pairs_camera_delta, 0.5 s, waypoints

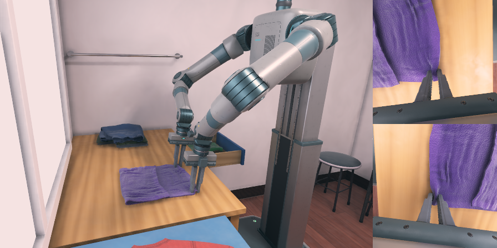R -44 209 1274, -15 96 24, -94 -6 -33, 16. L 36 277 1050, -14 96 24, 94 6 33, 16. Base. Camera 1335, 3 -96 -28

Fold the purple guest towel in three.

R: position x=-5 y=+3 z=+0 rotation rx=-1.5 ry=-1.2 rz=+3.9 grip=-10 | L: position x=-6 y=+4 z=-1 rotation rx=-1.4 ry=-1.1 rz=+4.0 grip=-10 | base forward=+0 left=+0 turn_left=+0.0
